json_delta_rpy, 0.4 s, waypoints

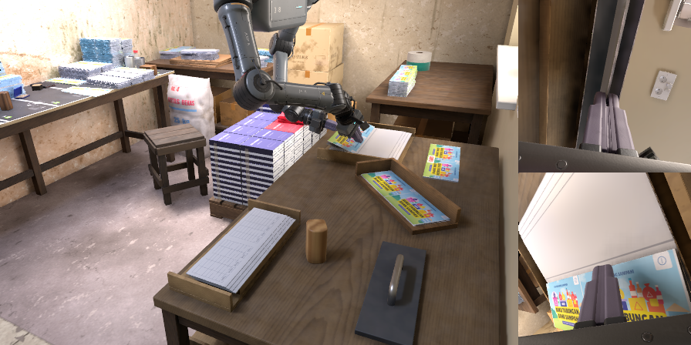R 338 89 71, 13 61 -78, -16 -77 -62, 0. L 216 190 58, 96 15 -22, 21 4 98, 1. Base. Camera 904 -1268 619, -55 72 -43, 80 60 -3

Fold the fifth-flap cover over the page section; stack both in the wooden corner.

{"right": {"position": {"x": -2.1, "y": -8.7, "z": 16.0}, "grip": 0.23}, "left": {"position": {"x": 0.1, "y": -0.2, "z": 1.0}, "grip": 0.00}, "base": {"forward": 0.0, "left": -0.1, "turn_left": 0.0}}
